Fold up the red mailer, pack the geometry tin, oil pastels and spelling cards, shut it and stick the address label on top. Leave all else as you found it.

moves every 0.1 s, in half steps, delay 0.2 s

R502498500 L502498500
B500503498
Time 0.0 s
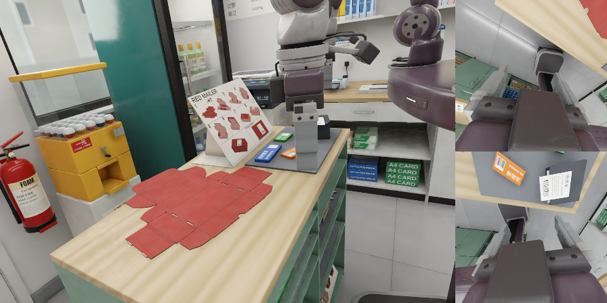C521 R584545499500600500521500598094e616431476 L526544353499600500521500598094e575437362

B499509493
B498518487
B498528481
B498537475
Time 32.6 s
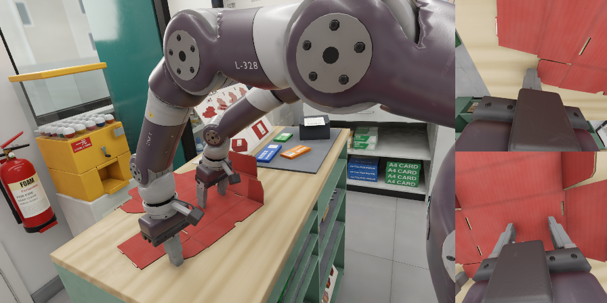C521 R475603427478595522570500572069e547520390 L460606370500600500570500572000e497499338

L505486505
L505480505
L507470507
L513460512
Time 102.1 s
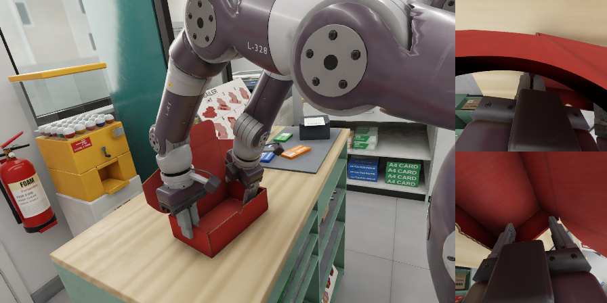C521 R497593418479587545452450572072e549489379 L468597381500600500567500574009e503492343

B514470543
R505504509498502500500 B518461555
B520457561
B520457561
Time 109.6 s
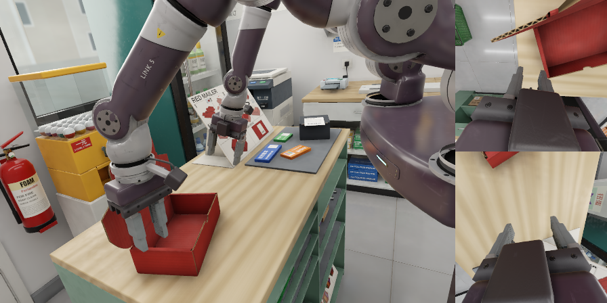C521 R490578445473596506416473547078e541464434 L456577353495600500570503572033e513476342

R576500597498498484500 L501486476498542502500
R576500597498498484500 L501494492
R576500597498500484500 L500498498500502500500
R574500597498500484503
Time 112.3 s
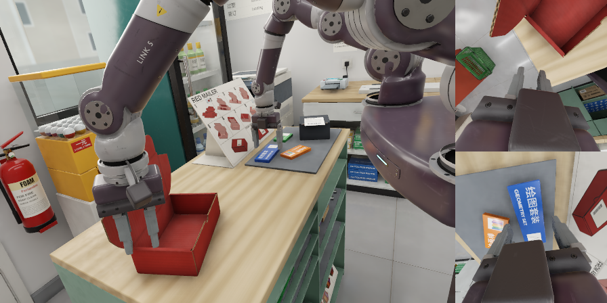C521 R528598497500600500412500547084e551480473 L455573345492600502594507532030e515472337

R502522498
hold
hold
hold
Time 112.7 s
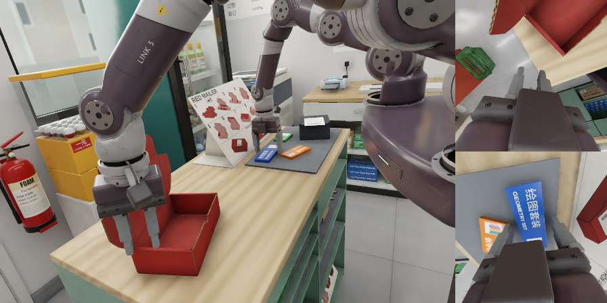C521 R528600497502600499412502547081e550483474 L456573344491600502594507532030e515472337

hold
hold
R500520500503500506460
R500520500503500506460
R494520503507500509460
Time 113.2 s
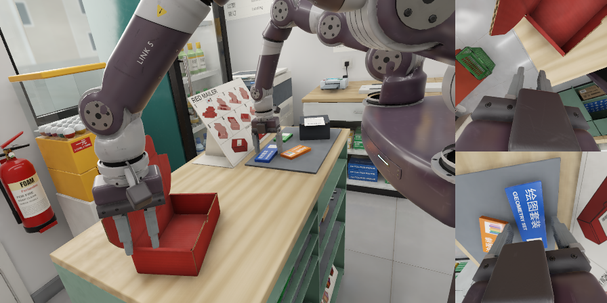C521 R528600497502600498412503547081e550483474 L455573344492600502594507532030e515472337

R496518501505500505490
R496498499502500502490
R494464497502500502490
R493424493
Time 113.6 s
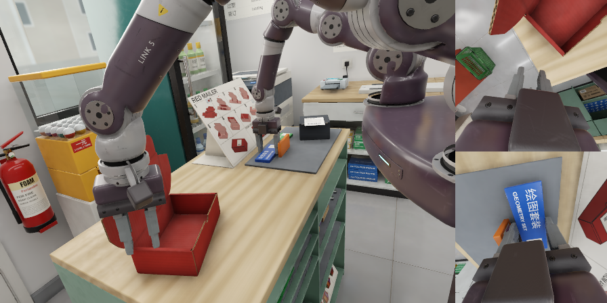C521 R528601497501600500412501547057e550483474 L456573344491600502594507532030e515472337

R492398481
R482410457500498502500
R459446426500494502500
R442478405498492500500
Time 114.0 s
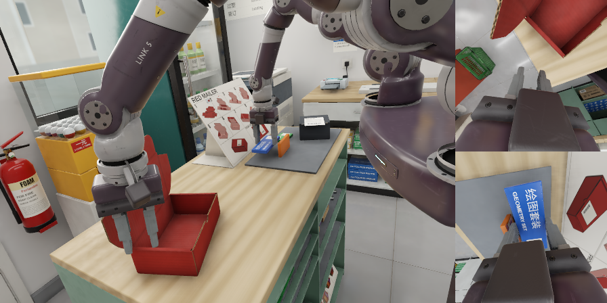C521 R526588495500600501412500547057e553472468 L455573345492600502594507532030e515472337

R437494397498490500500
R436496393498490502500
R438496391500490502500
R438496389500490502500
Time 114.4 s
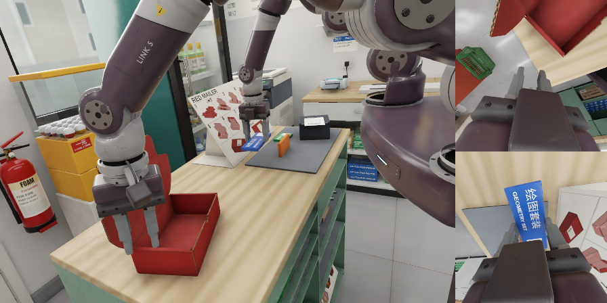C521 R515581477500600501409499542057e548466455 L455573345492600502594507532030e515472337

R436496389497490504500
R436496391497492504500
R436498393500492502500
R436498391500490502500
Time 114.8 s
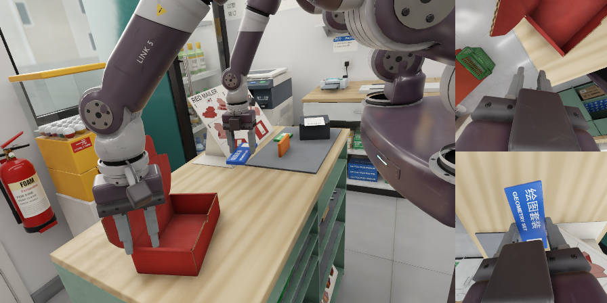C521 R501581453499600501407498536057e541467440 L455573345492600502594507532030e515472337

R434498390498490502500
R436496391497490504500
R436498391499490504500
R436498391499490504500
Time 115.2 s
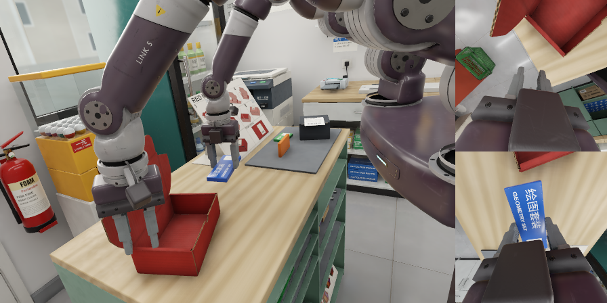C521 R487581430498600501404498529057e534471426 L455573345492600502594507532030e515472337

R436496391498492502500
R438498393497492504500
R438498393499490510500
R449516412499492508500
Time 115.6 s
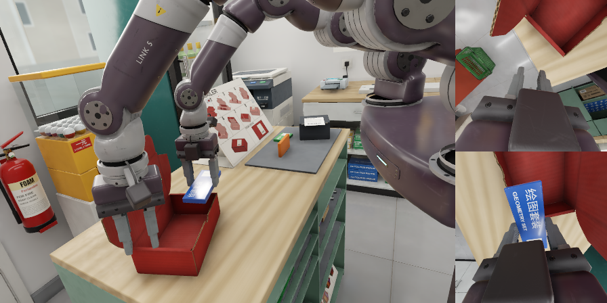C521 R473581407497600501403497523057e529480413 L455573345492600502594507532030e515472337

R465544443498496502500
R481572473498498498500
R491588493
R496582499
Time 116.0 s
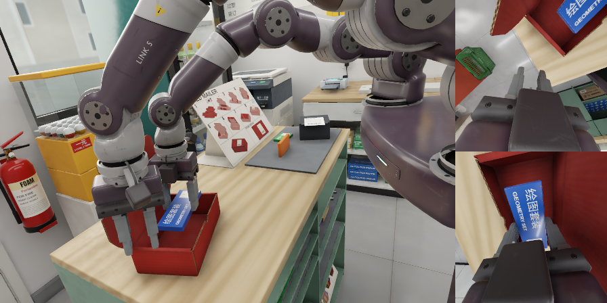C521 R462585389495600501402495518057e524495403 L455573344491600502594507532030e515472337

R500556502500500502500
R502530502
R504512501
hold
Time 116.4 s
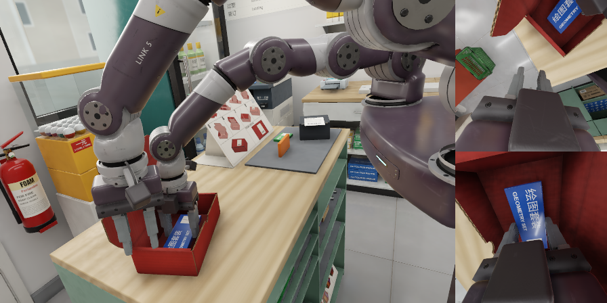C521 R460602388496600501402496517057e521510402 L455573345492600502594507532030e515472337

hold
hold
R504508503500500500513
R504502503
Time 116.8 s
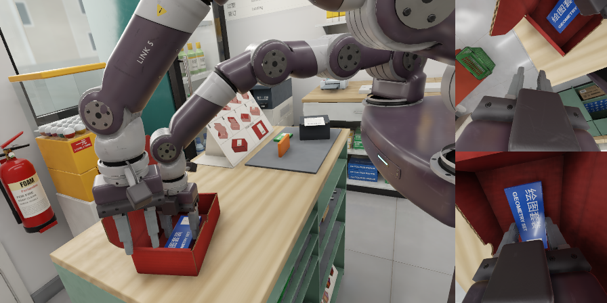C521 R460602388496600501402496517057e521511402 L455573345492600502594507532030e515472337

R500496500
R502482500
R506440501500500502500
R508396503497500504500
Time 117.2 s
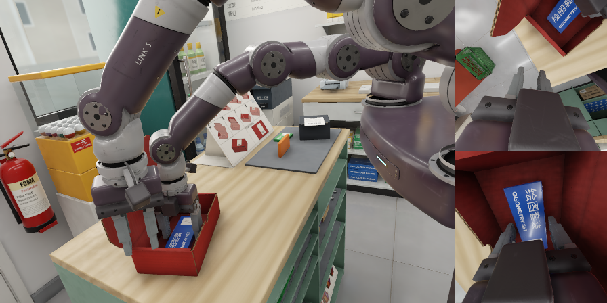C521 R460602388496600501402496517070e521511402 L455573345492600502594507532030e515472336

R516388514496500503500
R528408532498502502500
R548446563501504494500
R567478590502506486497
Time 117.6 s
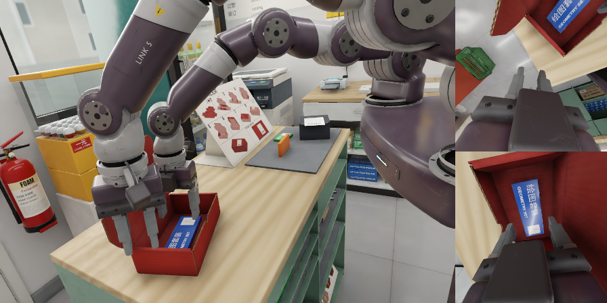C521 R462585389494600499402494517070e524494404 L455573344492600502594507532030e515472336

R577494603502508488500
R579496605501508494500
R579496605500508498500
R581496606502508498500
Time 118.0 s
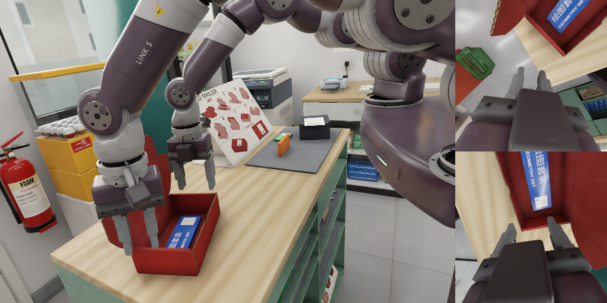C521 R474578405499600499402499521067e530479413 L455573345492600502594507532030e515472336

R579496603502508498500
R579496603502508498496
R579496603500508498500
R579496605500508498500
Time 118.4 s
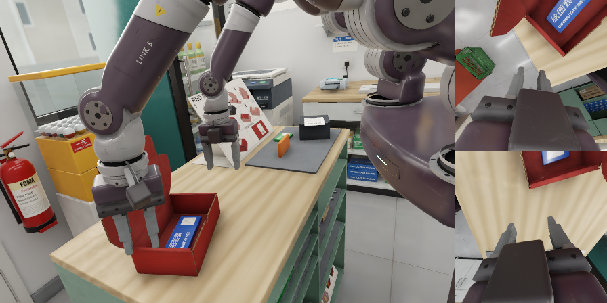C521 R491578428499600499404499527067e537468425 L455573345492600502594507532030e515472336

R577496605502508498500
R579498603502508498497
R579498603502508498500
R579498603502508498500e532490565 Le498504500
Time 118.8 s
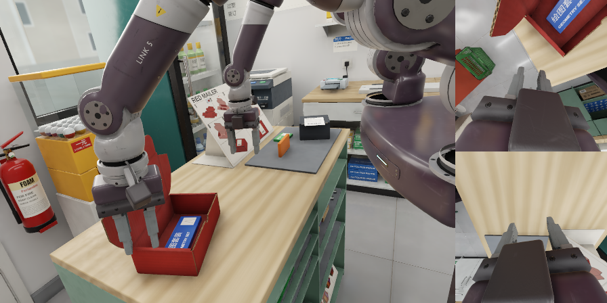C521 R507578450499600499406499533063e545463439 L455573345492600502594507532030e515472336

R577496603502508498500
R577498603502508498497
R579498601500508498500
R578500599502508498500
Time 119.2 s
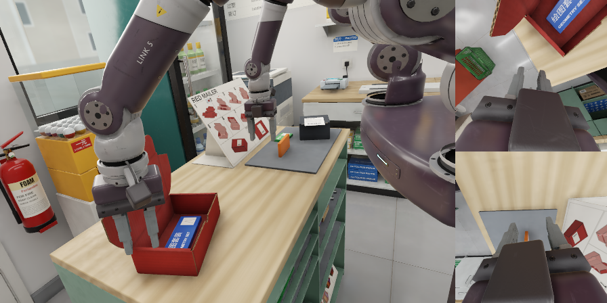C521 R523577472499600499408499538060e554460453 L455573345492600502594507532030e515472336

R569510590
R557520574502504498500
R534516545
R516506518
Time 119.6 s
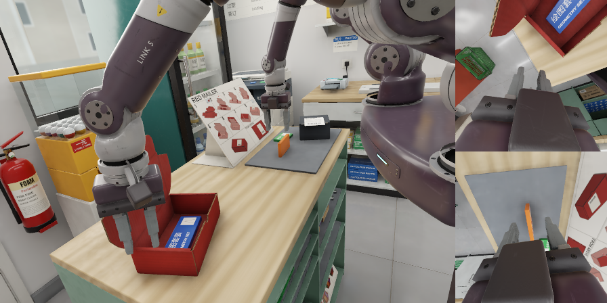C521 R539578493499600499410499543057e563462465 L455573345492600502594507532030e515472336

hold
R504498499
hold
hold
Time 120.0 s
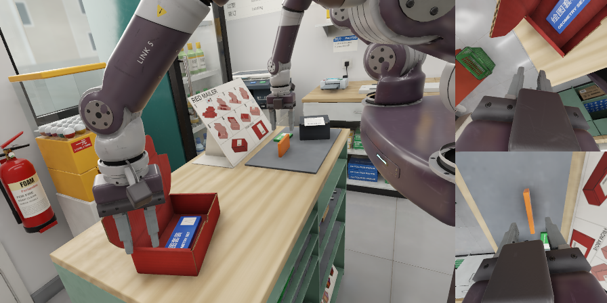C521 R543581500499600500410499544057e565464470 L455573345492600502594507532030e515472337

R505528495500506500496
R508558489500512500489
R510570487
R512564489500504500493
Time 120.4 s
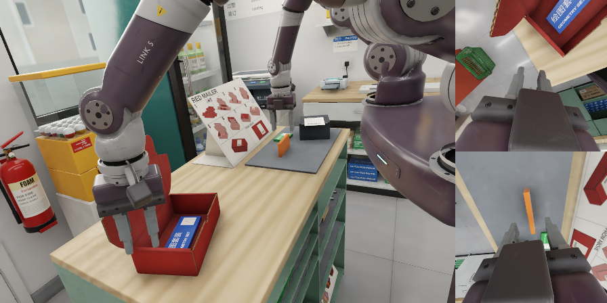C521 R544583499500600500411500545054e564466471 L455573345492600502594507532030e515472337

R513542494
R511520495502500500494
R509506493
R507500493500500500496
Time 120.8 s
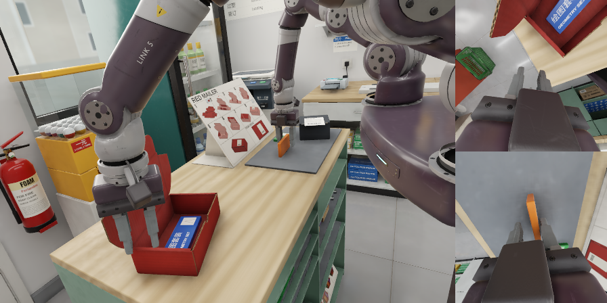C521 R546596498500600499413500549039e561475476 L455573345492600502594507532030e515472337

R507498495
hold
hold
R504498499500500500513
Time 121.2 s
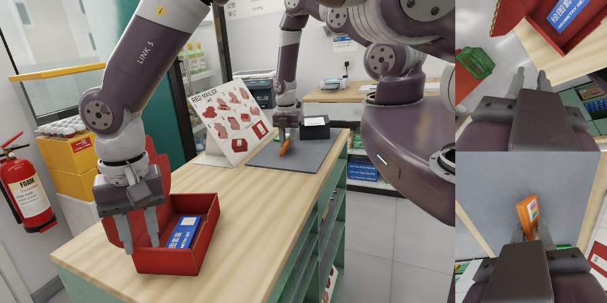C521 R547598497500600500413500549029e561475476 L455573345492600502594507532030e515472337

R504502497
R505508495502500500515
R507512495
R507512495500500500509
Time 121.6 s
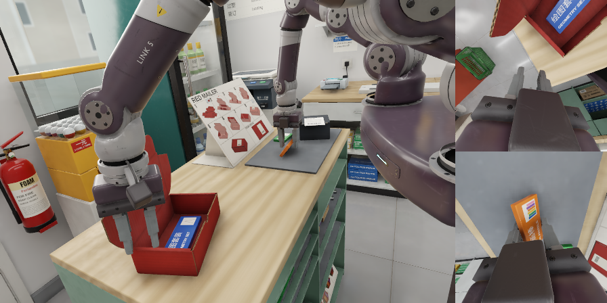C521 R548598496500600500413500549042e561475477 L455573345492600502594507532030e515472337

R506512497
R506510497500500500506
R507508495
R507506495500500500507
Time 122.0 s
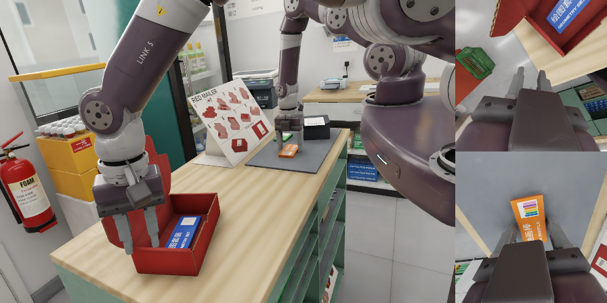C521 R549601496500600500413500549066e561478478 L455573345492600502594507532030e515472337

R509502495
R509500495
hold
R503498496
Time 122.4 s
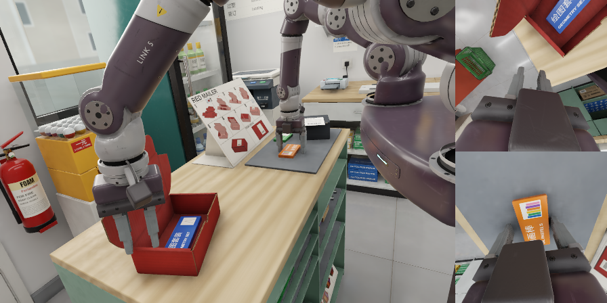C521 R550603495500600500413500549079e561479479 L455573345492600502594507532030e515472337

hold
hold
R502498498500500502460
R502498498500500502460
R502498498500500500460
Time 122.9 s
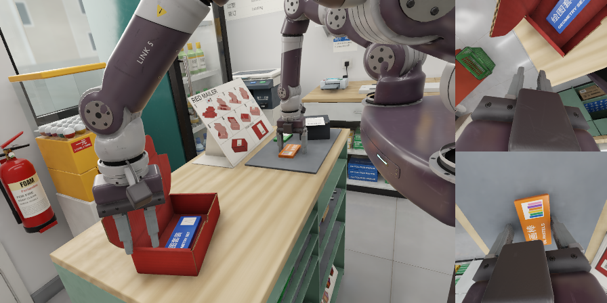C521 R550603495500600500413500549079e561479479 L455573345492600502594507532030e515472337

R502498498500500500490
R500492498500500500490
R499462496500500500490
R497428494
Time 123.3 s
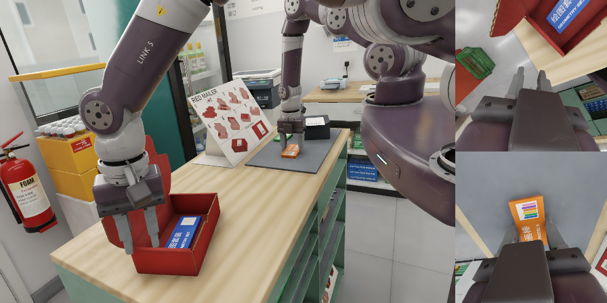C521 R551603495500600500413500549055e561479479 L455573345492600502594507532030e515472337

R490406485
R478404469500498500500
R453434441500494500500
R430470418500492500500
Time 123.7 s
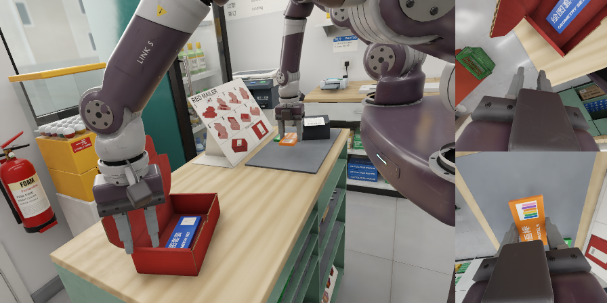C521 R549587492499600500413499549055e564468472 L455573345492600502594507532030e515472337

R420490405500490502500
R418498400498490502500
R419498396497490504500
R419498396497490504500
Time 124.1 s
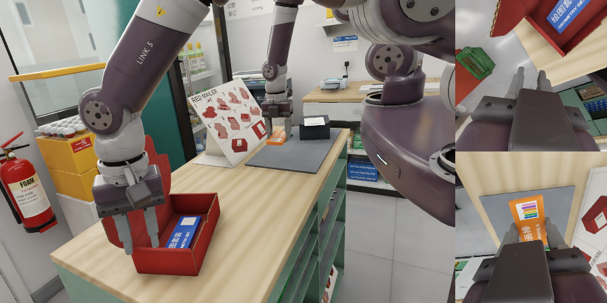C521 R534581475500600501410499544055e558461458 L455573345492600502594507532030e515472337

R417496398499492504500
R417496398500492502500
R417498398498490502500
R417498398497490504500
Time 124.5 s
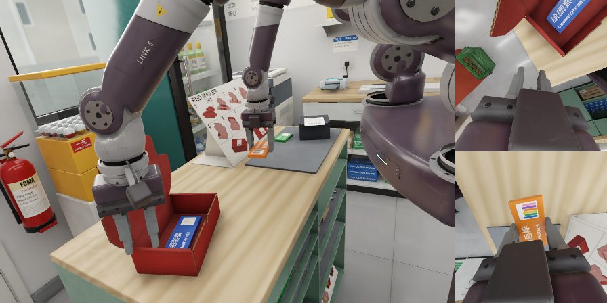C521 R516581453499600502407498538055e548462443 L455573345491600502594507532030e515472337

R417498398497490504500
R419498398497490504500
R419498396497490504500
R417498398499490504500
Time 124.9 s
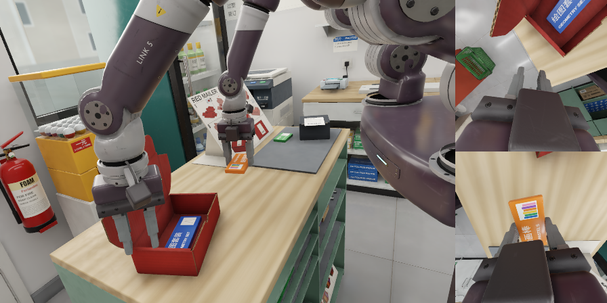C521 R498581432498600501405498531055e539466429 L455573345492600502594507532030e515472337

R417498398499490504500
R417498398499490504500
R419498398498492502500
R420502403497492504500
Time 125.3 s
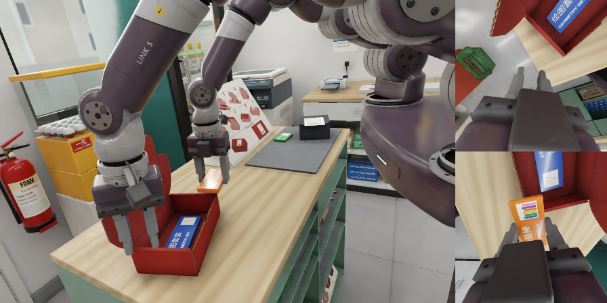C521 R480581410497600502403497524055e532474416 L455573345491600502594507532030e515472337

R431516416499492506500
R446534436499494506500
R469564464497496504500
R487584488498498502500
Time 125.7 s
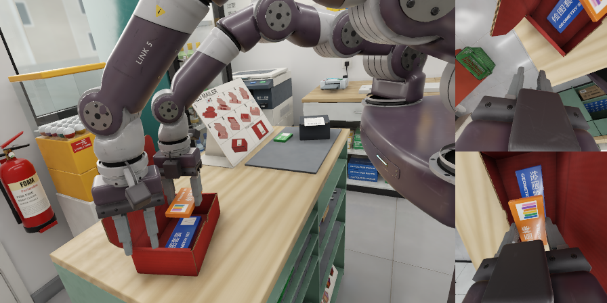C521 R464583391496600502402496518055e526490405 L455573344491600502594507532030e515472337

R496572501
R500548502
R502524500500500500500
hold
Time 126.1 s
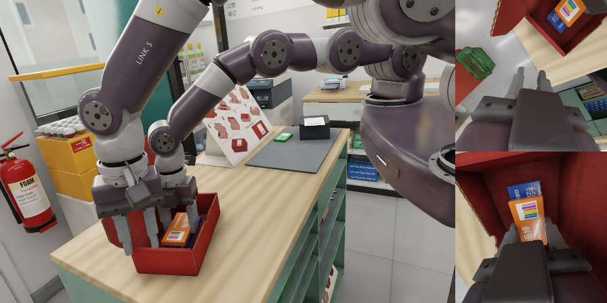C521 R460598388496600501402495517055e522506402 L455573345492600502594507532030e515472336

hold
hold
R504500503500500500512
hold
hold
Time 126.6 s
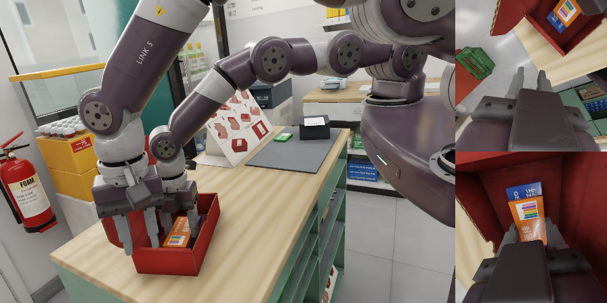C521 R460600387496600501402496517055e521509402 L455573345492600502594507532030e515472336

hold
R502488500
R504446501
R508402503498500502500
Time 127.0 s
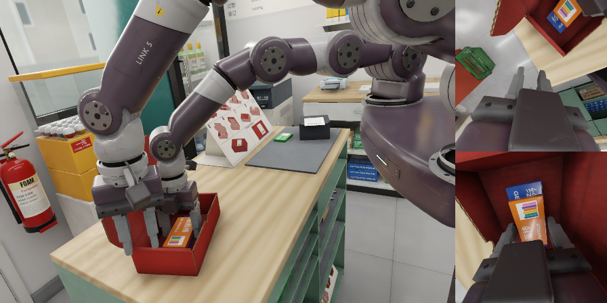C521 R460600388496600501402496517067e521509402 L455573345492600502594507532030e515472336

R516396518497502504503
R527416538497504504500
R543452568499506496500
R558482595502508486500
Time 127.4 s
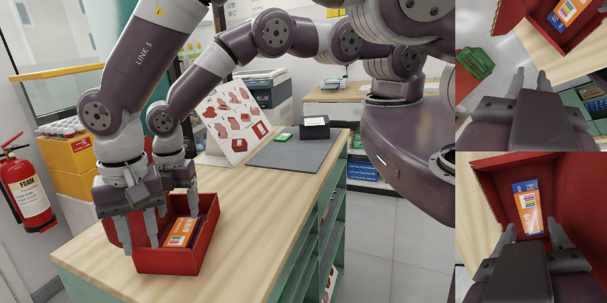C521 R462585389494600500402494518070e524494404 L455573344492600502594507532030e515472336

R564496607502508488500
R566498610501508494500
R568496608500510498503
R568496608502510498500
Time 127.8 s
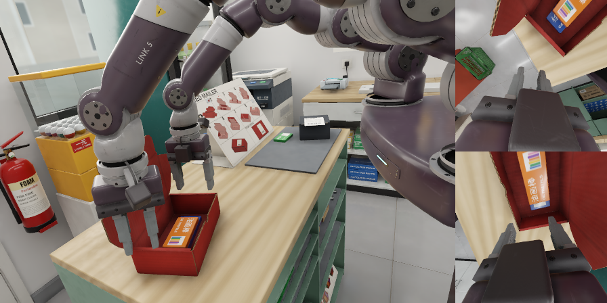C521 R472579407499600500403499523070e529481414 L455573345492600502594507532030e515472336

R566496608502510498500
R566498608500510498500
R566500608500508498500
R566498608502508498500
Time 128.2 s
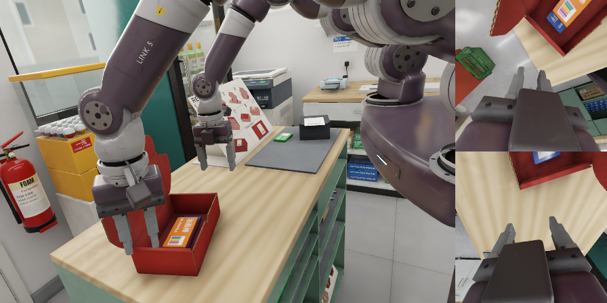C521 R486579430499600500404499530073e535472426 L455573345492600502594507532030e515472336

R568498608502510498500
R566498608502510500503
R566498608502510500500e525490566 Le498504500
R567498606502508498500
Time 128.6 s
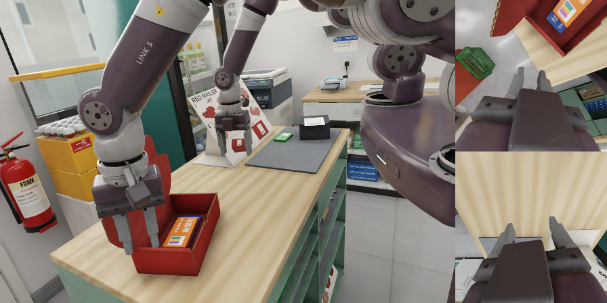C521 R500579453499600499407500536073e541467440 L455573345492600502594507532030e515472336

R567500606502508498500
R566500608502510498500
R567498606502510498500
R567498606502510498503
